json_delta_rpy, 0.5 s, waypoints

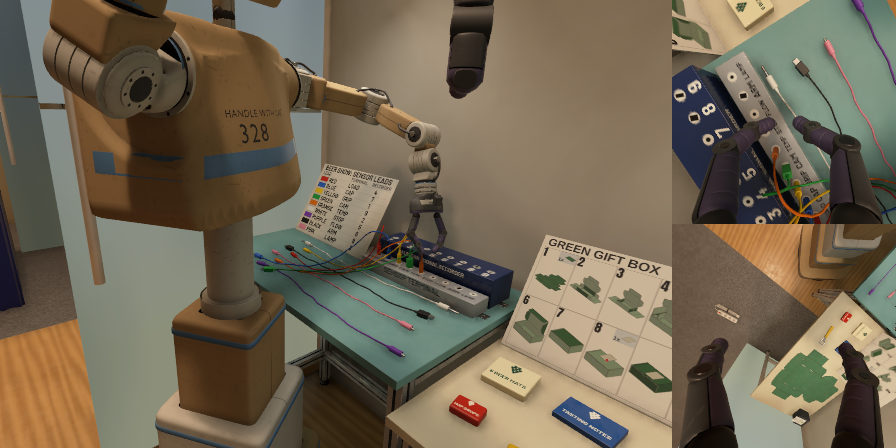R 418 -397 1372, 0 0 -100, 0 100 0, 126, tips 0 -74 146, 0 74 147. L 395 351 984, 15 -29 -94, -89 -46 0, 20, tips 0 18 146, 0 -18 146. Base. Camera 413 -678 1352, -25 92 -29, 96 27 3

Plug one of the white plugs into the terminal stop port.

{"right": {"rotation": {"roll": 0.0, "pitch": -0.1, "yaw": 0.0}}, "left": {"position": {"x": 12.9, "y": -27.5, "z": -15.0}, "rotation": {"roll": -19.8, "pitch": -10.1, "yaw": 33.2}, "grip": 0.16, "thumb": {"thumb_x": 0.0, "thumb_y": -0.6, "thumb_z": -0.4}, "index": {"index_x": 0.0, "index_y": -0.3, "index_z": 0.1}}, "base": {"forward": 0.4, "left": -0.1, "turn_left": 0.0}}
